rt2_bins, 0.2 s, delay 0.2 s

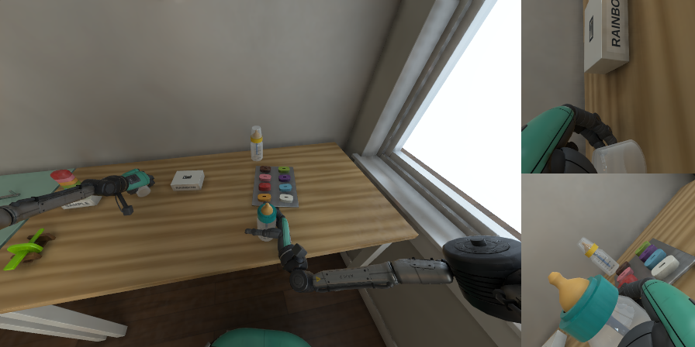R 448 39 76, 44 90 -7, 90 -44 0, 96, tips 15 -13 123, 21 105 124, 4 106 126, -13 107 122, -27 103 103. L 593 552 31, 36 51 -78, -82 57 0, 42, tips 15 -16 125, 24 -74 125, 6 -71 125, -10 -40 66, -21 -39 59. Base. Head 4 38. Camera 119 6 574, 74 5 -67, 7 -100 -1

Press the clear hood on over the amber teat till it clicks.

0 128 128 128 128 128 128 0 128 128 128 128 128 128 128 128 128 128 128 128 128 128 128 127 125 141 128 128 124 198 128 127 127 127 130 127 128 130 127 128 128 126 128 128 127 128 128 128 128 128
